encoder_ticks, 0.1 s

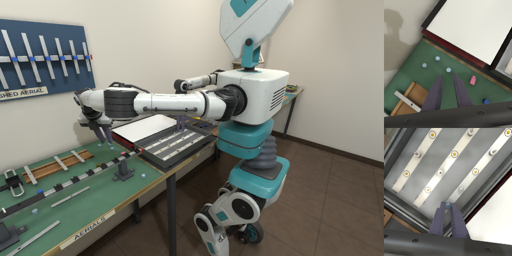R joints 89 7 -92 89 -91 87 -37, 420 34 844, 0 0 -100, 87 49 0, 14. L joints 106 64 -116 74 -64 64 -48, 558 416 871, 24 -29 -93, -77 -64 -1, 26. Torso joints 301. Base. Camera -232 754 1306, 56 -71 -42, -78 -63 3
3056,2130,996,3064,1011,3043,1625,14,3250,2775,726,2893,1321,2780,1507,26,301,0,0,2048

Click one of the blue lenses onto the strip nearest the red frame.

3053,2132,994,3064,1008,3040,1624,0,3250,2775,726,2893,1321,2780,1507,26,301,0,0,2048
